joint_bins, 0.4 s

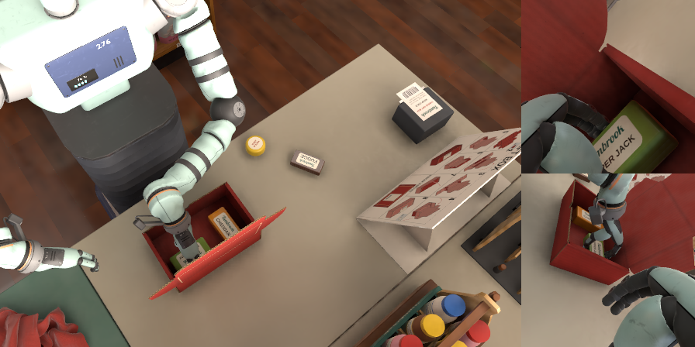R joints 15 67 -10 123 102 -78 5, 399 -268 140, 0 0 -100, 57 82 0, 54, tips 13 6 104, 18 73 105, 3 73 105. L joints 49 9 -55 85 37 -101 97, 494 -48 24, 0 0 -100, -100 2 0, 45, tips 13 -9 104, 18 -67 106, 4 -67 105. Torso joints 255. Base. Camera 838 -93 1123, -35 27 -90, 59 81 1

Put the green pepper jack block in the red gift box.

128 128 128 128 128 128 128 171 128 128 128 128 128 128 128 128 128 130 129 142 156 149 88 136 159 128 137 128 128 121 129 128 123 129 128 128 128 128
